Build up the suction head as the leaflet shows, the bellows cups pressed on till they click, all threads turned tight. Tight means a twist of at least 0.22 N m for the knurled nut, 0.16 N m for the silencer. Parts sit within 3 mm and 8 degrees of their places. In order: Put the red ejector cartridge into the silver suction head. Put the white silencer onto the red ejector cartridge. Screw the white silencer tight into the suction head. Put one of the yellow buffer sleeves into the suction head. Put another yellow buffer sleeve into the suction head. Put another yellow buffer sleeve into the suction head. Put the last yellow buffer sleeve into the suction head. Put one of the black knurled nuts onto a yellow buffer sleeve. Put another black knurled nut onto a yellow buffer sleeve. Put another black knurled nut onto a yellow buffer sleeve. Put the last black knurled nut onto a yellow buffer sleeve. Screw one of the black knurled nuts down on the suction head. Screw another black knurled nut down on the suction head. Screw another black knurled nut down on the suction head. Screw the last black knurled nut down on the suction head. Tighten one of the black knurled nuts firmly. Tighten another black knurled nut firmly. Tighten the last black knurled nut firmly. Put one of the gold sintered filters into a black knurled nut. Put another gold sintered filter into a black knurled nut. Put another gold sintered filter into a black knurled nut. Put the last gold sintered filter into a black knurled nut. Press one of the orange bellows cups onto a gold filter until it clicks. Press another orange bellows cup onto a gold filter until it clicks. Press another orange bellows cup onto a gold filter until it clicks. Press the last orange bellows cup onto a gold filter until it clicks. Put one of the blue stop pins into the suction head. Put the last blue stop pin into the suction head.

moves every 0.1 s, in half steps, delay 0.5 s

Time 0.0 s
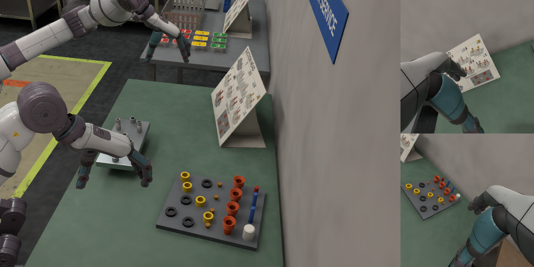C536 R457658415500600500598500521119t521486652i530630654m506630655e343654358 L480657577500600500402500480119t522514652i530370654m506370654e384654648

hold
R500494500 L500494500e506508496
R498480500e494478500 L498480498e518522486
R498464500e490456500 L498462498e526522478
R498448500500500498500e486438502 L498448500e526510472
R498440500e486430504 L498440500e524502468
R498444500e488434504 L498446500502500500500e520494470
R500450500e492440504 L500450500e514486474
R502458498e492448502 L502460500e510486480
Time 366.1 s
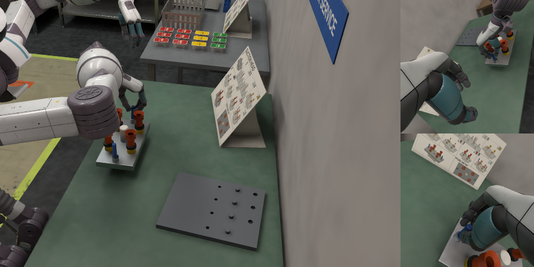C536 R445710574500600500600500496014t522542652i534576655m509575654e438642461 L438669641500600500439500579050t521477653i530407655m506406654e320648680

R496438456e492462454
R494456422e492472420
R492474396500498500500e490486396
R492482390500496500500e486494388
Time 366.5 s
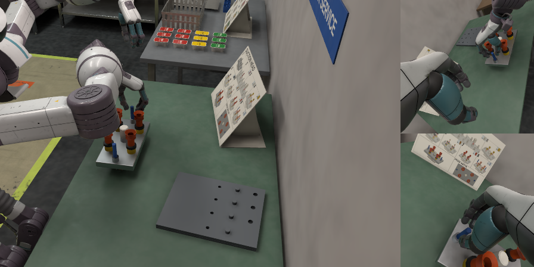C536 R445707574500600500600500496025t522535653i534581654m509581655e438640461 L438669641500600500439500579050t521477653i530407655m506406654e320648680

R492486390e482500386
R490486392498496502500e476500388
R490486392e470498386
R490486390498498502500e462496384
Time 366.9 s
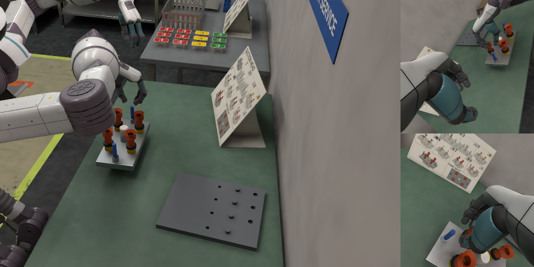C536 R445696566500600500600500496024t522536653i534580654m509580654e437634452 L438669641500600500439500579050t521477653i530407655m506406654e320647680

R492486388498498502500e456502382
R492486390e450502386
R492486392500498500500e442504388
R490486392500496500500e434510386
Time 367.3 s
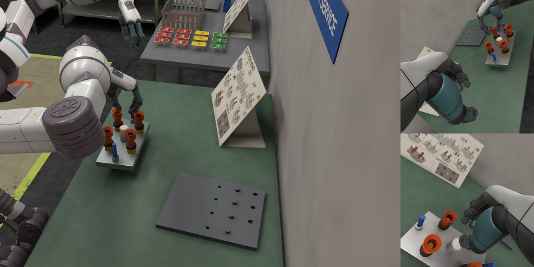C536 R443692544501600501600499499024t522536653i534580654m509580654e433633429 L438669641500600500439500579050t521477653i530407655m506406654e320648680

R490486390e426512386
R492486390498498502500e420512388
R492486390498498502500e414516394
R492486394e410520400
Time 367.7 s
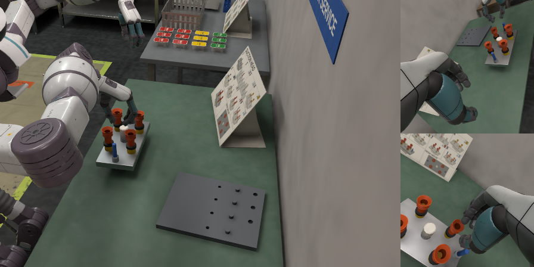C536 R441689519500600501600500500024t522536653i534580654m509580654e421633400 L438669641500600500439500579050t521477653i530407655m506406654e320648680

R492496408500498500500e414524412
R494508424e426524430
R496518454498498500500
R500526478
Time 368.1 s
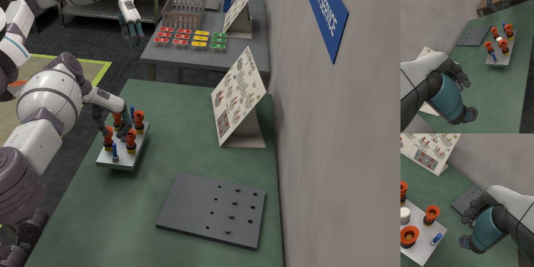C536 R440686499501600501600499502024t522536653i534580654m509580654e410635382 L438669641500600500439500579050t521477653i530407655m506406654e320648680

R500522498
hold
hold
R500498498
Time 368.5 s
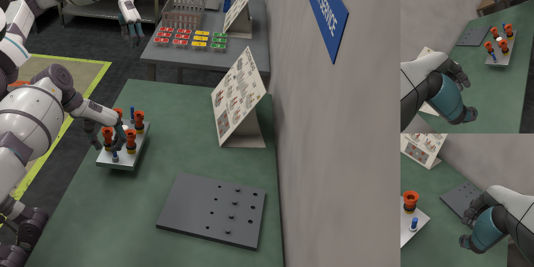C536 R438685480501600501600499504024t522536653i534580654m509580654e393640364 L438668641500600500439500579050t521477653i530407655m506406654e320648680

hold
hold
hold
hold
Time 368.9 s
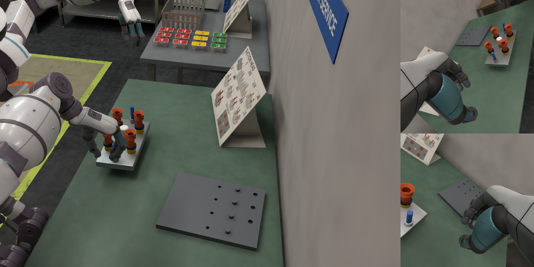C536 R438689478501600500600499504024t522536653i534580654m509580654e391643362 L438669641500600500439500579050t521477653i530407655m506406654e320648680

hold
hold
hold
hold
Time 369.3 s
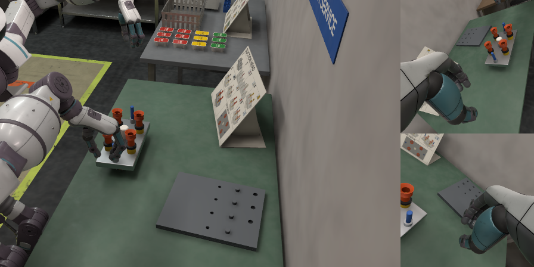C536 R438689477501600500600499504024t522536653i534580654m509580654e390643362 L438669641500600500439500579050t521477653i530407655m506406654e320648680

hold
hold
hold
hold
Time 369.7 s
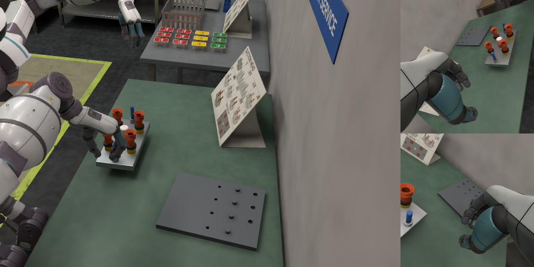C536 R438689477501600500600499504024t522536653i534580654m509580654e390643362 L438669641500600500439500579050t521477653i530407655m506406654e320648680

hold
hold
hold
hold
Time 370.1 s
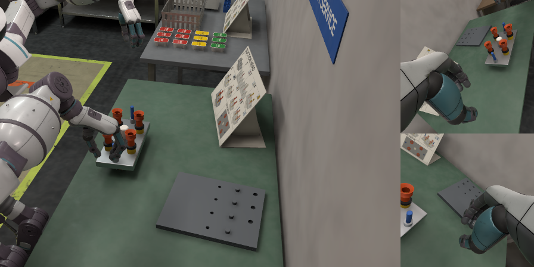C536 R438689477501600500600499504024t522536653i534580654m509580654e390643362 L438669641500600500439500579050t521477653i530407655m506406654e320648680

done
